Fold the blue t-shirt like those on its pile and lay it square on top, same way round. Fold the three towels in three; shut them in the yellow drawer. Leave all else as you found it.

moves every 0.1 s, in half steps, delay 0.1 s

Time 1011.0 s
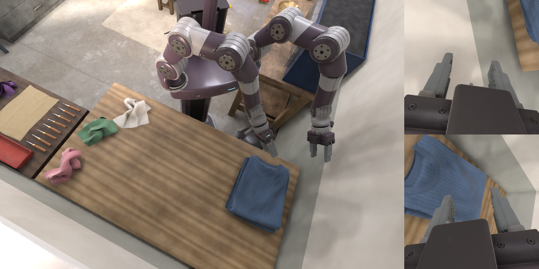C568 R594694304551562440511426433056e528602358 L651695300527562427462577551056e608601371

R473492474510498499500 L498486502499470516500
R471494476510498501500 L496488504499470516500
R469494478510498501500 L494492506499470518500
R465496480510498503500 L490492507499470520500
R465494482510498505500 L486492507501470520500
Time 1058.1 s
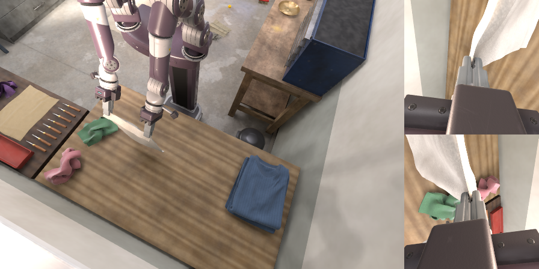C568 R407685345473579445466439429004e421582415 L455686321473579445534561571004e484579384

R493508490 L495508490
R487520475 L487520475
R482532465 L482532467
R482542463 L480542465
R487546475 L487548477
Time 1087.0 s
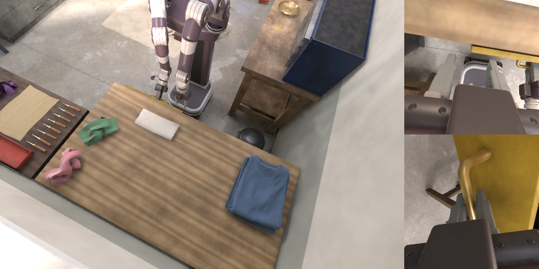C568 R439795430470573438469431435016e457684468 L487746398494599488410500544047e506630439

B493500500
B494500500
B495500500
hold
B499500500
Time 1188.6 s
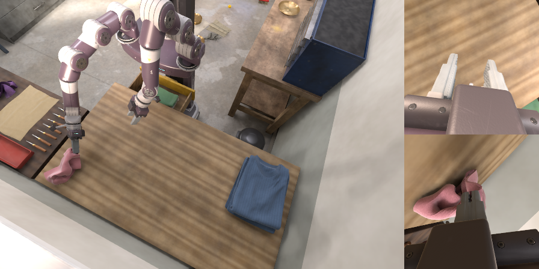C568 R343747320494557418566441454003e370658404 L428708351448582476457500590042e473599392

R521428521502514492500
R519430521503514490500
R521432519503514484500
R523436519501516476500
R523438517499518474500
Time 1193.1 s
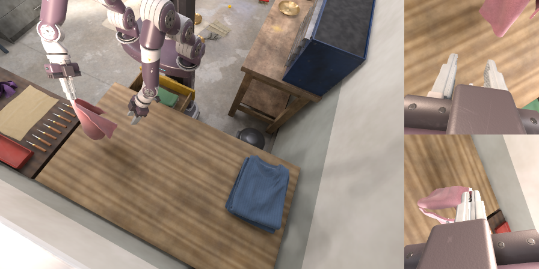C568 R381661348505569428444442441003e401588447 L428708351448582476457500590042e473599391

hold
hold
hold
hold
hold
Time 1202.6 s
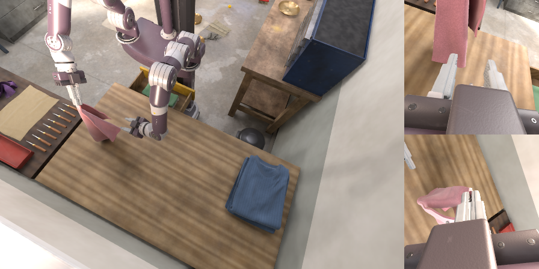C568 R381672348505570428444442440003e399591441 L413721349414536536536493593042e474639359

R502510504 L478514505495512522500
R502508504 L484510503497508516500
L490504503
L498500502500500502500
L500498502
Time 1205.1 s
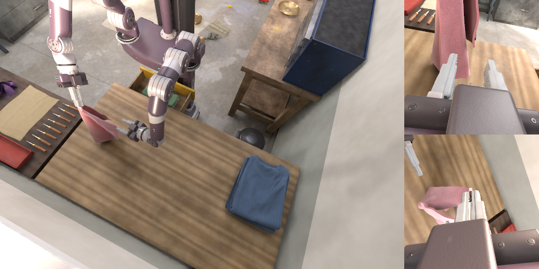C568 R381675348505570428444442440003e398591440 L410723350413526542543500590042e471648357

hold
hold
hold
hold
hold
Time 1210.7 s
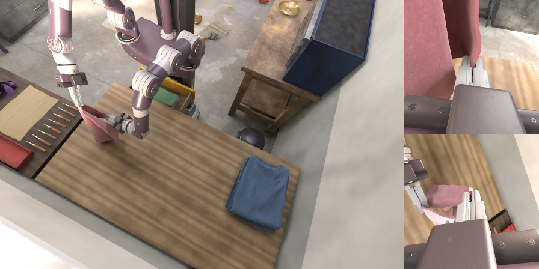C568 R381675348505570428444442440003e398591440 L389726361412522542543500590005e456651363

hold
hold
hold
hold
hold
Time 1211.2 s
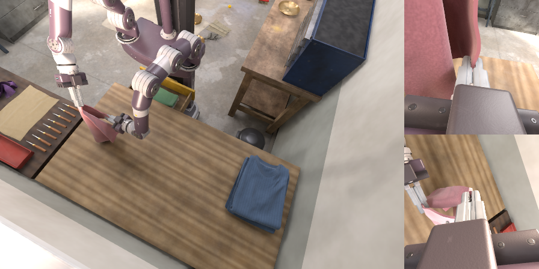C568 R381675348505570428444442440003e398591440 L389726361412522542543500590005e456651363

hold
hold
hold
hold
hold
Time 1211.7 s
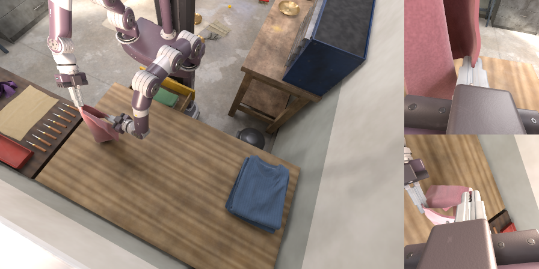C568 R381675348505570428444442440003e398591440 L389726361412522542543500590003e456651363

L500498500500500500497
hold
L502498502
hold
hold
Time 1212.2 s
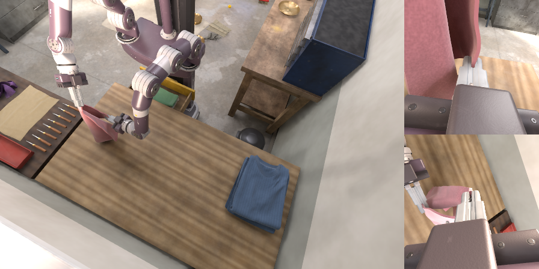C568 R381675348505570428444442440003e398591440 L389726361412522542543500590003e456651363

hold
hold
hold
hold
hold
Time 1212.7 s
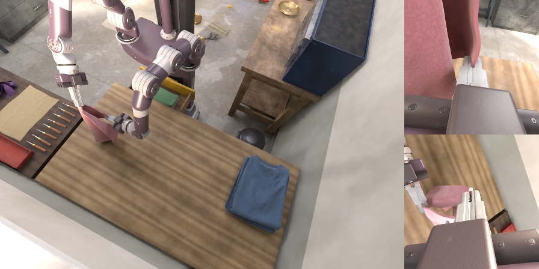C568 R381675348505570428444442440003e398591440 L389726361412522542543500590003e456651363

hold
hold
hold
hold
hold
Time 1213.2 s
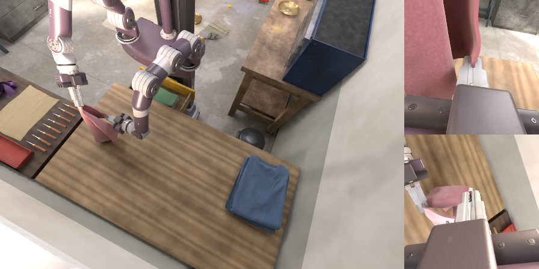C568 R381675348505570428444442440003e398591440 L389726361412522542543500590003e456651363

hold
hold
hold
hold
hold
R498494500498506494500 L504494496496498498500
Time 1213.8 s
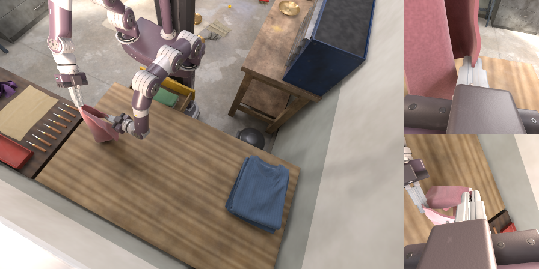C568 R381675348505570428444442440003e398591440 L389726361412522542543500590003e456651363

R496490498499514490500 L509488490492496498500
R492486498499520484500 L513482487488494495500
R488482497499526480500 L515476481486492493500
R488482497499528480500 L517474479486492491500
R488482497497528480500 L517474479484494491500
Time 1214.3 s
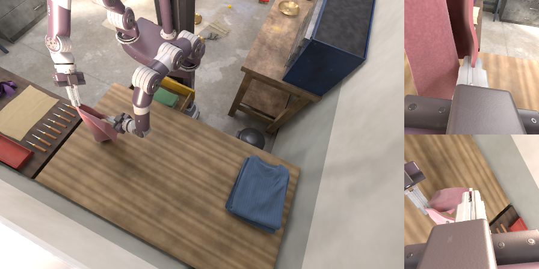C568 R379672347502568427428451452003e399591441 L392722357411530535538506592003e459641364

R488484495497528478500 L515474479484494493500
R488486495497528478500 L515474479484492493500
R488486495497528478500 L515474479484492491500
R488486495495528478500 L515474479484492491500
R490486497495528478500 L513474479484492493500
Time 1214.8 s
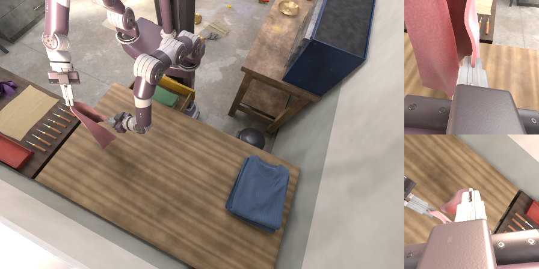C568 R375668346497566425409467475003e399591442 L396715351412541524533517593003e463630367

R490486497495528478500 L513474479484492493500
R490488497495526478500 L513472479484492493500
R490490495495526478500 L513472479486492491500
R490490495495526476500 L513474479486492491500
R490490495493526476500 L513474479484492491500
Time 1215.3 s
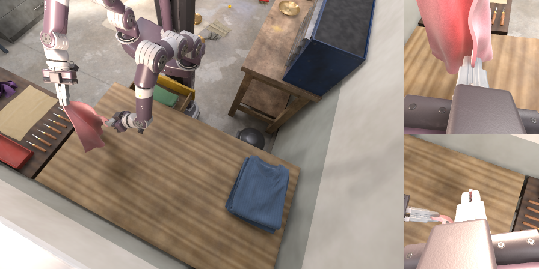C568 R372665344492564423401488501003e399591442 L400708345414550511528527592003e467620371

R490492497493526478500 L513474481484492491500
R492494498493526478500 L513474481484492493500
R492494496493526476500 L513476479484492493500
R492496496493526476500 L511476479484492493500
R492498496491526477500 L509474478484492493500
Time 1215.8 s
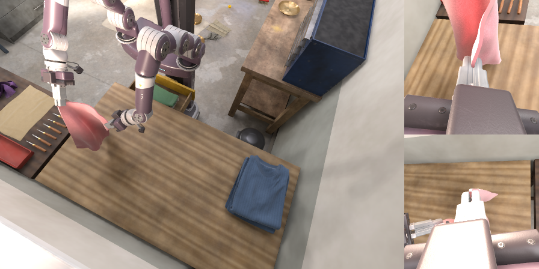C568 R369664342488561422404513525003e398591441 L403702338418557497524538589003e469612377

R492498496491526477500 L511474481484492491500
R490496497491524475500 L511474481484492491500
R492496498491524475500 L509474478484492493500
R492496496491524475500 L509476480486492493500
R494498496491524475500 L509476480486492491500
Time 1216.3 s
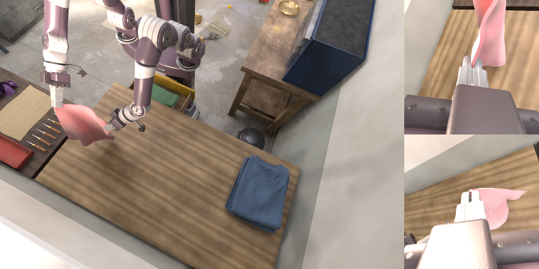C568 R367664341483559421418536544003e398592440 L406695332423562483520549585003e471606382

R494498496491524475500 L509478480484492491500
R494498496491524475500 L509478480484492493500
R494502496494524474500 L509478480484492493500
R494504496494522474500 L509476480484492493500
R496506496494522474500 L507478480484492493500
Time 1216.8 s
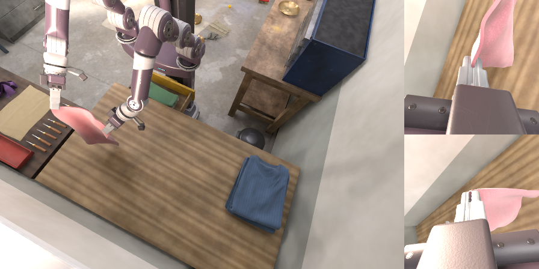C568 R365665339480558421442558557003e398593438 L408690326430564469519559579003e472602387

R496506496492524473500 L507476480484492491500
R496506496491524475500 L507478480484492491500
R496506498491522475500 L507478480484492493500
R496508496492522473500 L505478480484492493500
R498508496492524473500 L505478482484492493500
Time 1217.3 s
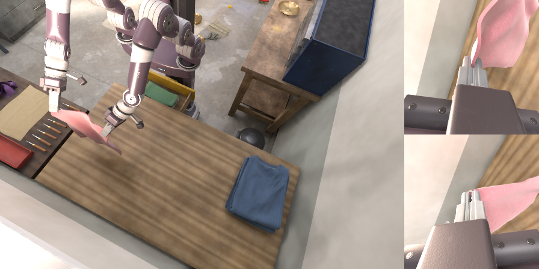C568 R364667337477557421472574561003e397594435 L410684320438564455518568571003e472600390

R498508496494524474500 L505476482484492493500
R498508496492522473500 L505476480484492493500
R498510494492522473500 L505476480484492493500
R500510494491522475500 L505478480484492491500
R500510494491522475500 L503478480484492491500e492498506
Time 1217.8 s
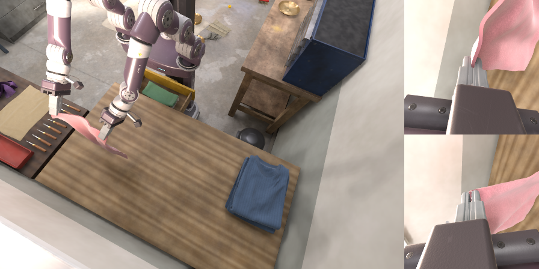C568 R363670335475558422505581558003e397596432 L411679314446561442518576562003e471599393

R500510496491522475500 L503478484486492493500e492498506
R500510496493518480500 L505482486488492495500e494500504
R502506498495512486500 L505488490490496495500e494502502
R502502500496506492500 L502492496e496502500
Le496502500
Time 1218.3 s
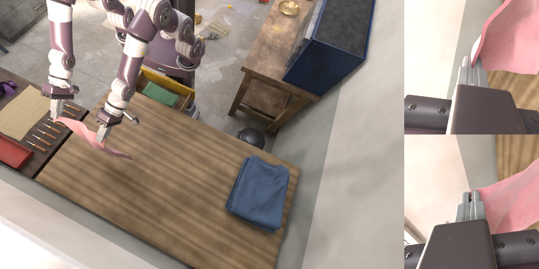C568 R363673333473557423529581550003e397597430 L412675310453558433520581555003e470598394

hold
hold
hold
hold
hold
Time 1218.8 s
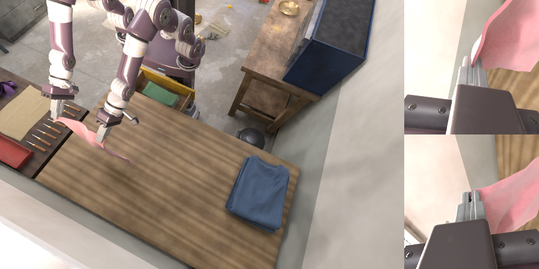C568 R363673333474557422529581550003e397597430 L412675310453557433520581555003e470598394

hold
hold
hold
hold
hold
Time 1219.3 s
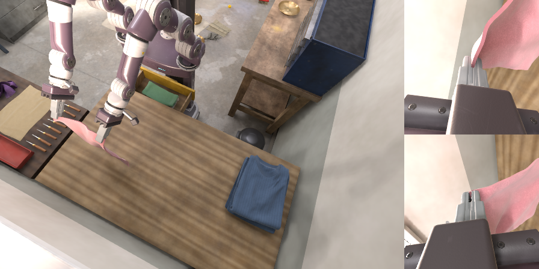C568 R363673333474557422529581550003e397597430 L412675310453557433520581555003e470598394

R501504510506502496500 L508504506504498496500
R505512520514502495500 L513512515511498491500
R512526533518500493500 L518526529515500489500
R521542547521500491500 L526542544517502489500
R527552556518500493500 L529554554517502489500
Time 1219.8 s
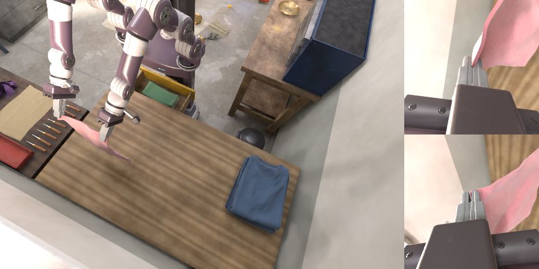C568 R365678339476566429533574558003e397597431 L415679315457566438524574562003e471598395

R531558560518500493500 L529560560519500489500
R530560562519500491500 L529562562519500489500
R529560560519500491500 L529562560517500489500
R529562560518498493500 L529562560517500491500
R531564560516498493500 L527564558517502491500
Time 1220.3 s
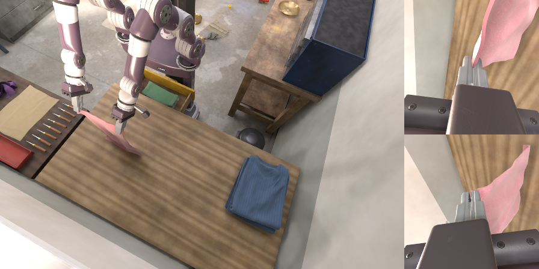C568 R372695355481579441538561570003e398597431 L423696330464579450531561573003e470598396

R529564558514500495500 L527564556512502493500
R527564554512500495500 L525566554510500495500
R527564554512500495500 L525568554510500493500
R527564554510500495500 L525568554510500493500
R527564554510500497500 L525566554510500495500
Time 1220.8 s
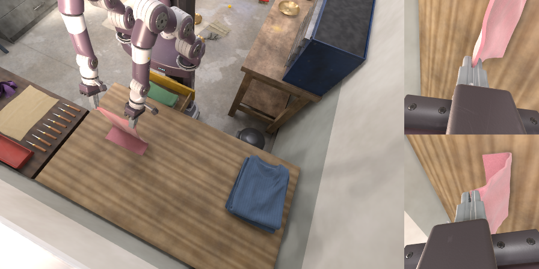C568 R380713369485586451540550577003e397602425 L430715345469586459535551579003e466604392

R527564554510498497500 L527564554510502495500
R525560554512498495500 L527560552510502495500
R527560556512500495500 L527562556512500495500
R527560556512500495500 L525560556512500493500
R527558556512500495500 L527560556510500493500
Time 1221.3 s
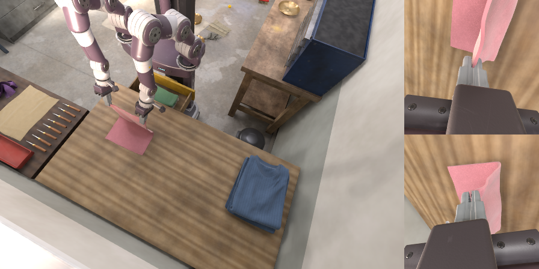C568 R387731384489591461541540582003e396612416 L437733360474591468538540583003e459613387

R527554556512500495500 L527558556510500493500
R527552556512500495500 L527554556512500493500
R527546556512500495500 L527546554512502493500
R525540554512500497500 L527540552512502493500
R525534552514500497500 L525536552512500493500
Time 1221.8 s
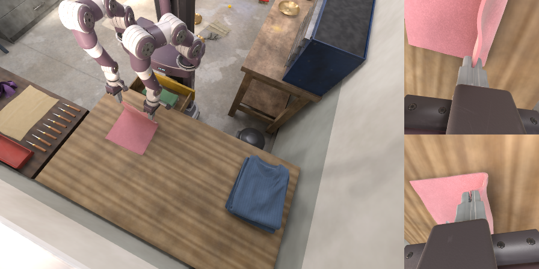C568 R394746399493596471543529586003e397624408 L444748374480595478541529587003e452625385

R525530550514500495500 L525532552512500493500
R525526552514498495500 L525528550513500491500
R523522547514498495500 L521522545511500491500
R518514537512500497500 L518516539508500492500
R512508527508500498500 L514510529506500494500
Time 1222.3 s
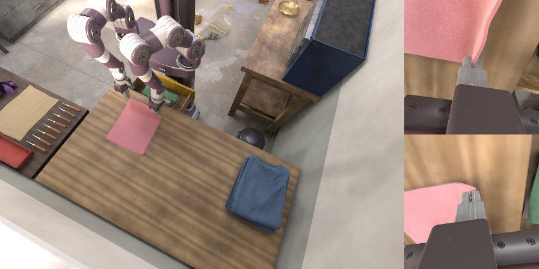C568 R400754412497599484543516589003e400631405 L450756387488598487543517589003e447632386

R507504516504500498500
L504498504502500498500
hold
L500498502502500500500
hold
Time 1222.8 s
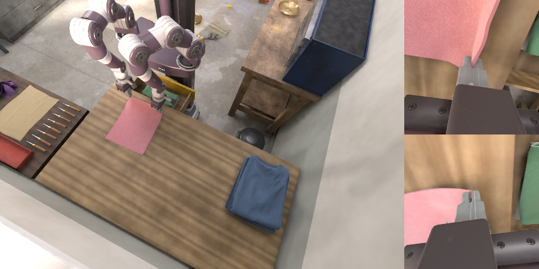C568 R401755414498599487543513589003e400632404 L452757390490599490543513589003e447632386

hold
hold
R497490490498500502500 L497492490498500502500
R489482475494498502500 L493482478496498504500
R482476461492496504500 L490476467494496506500
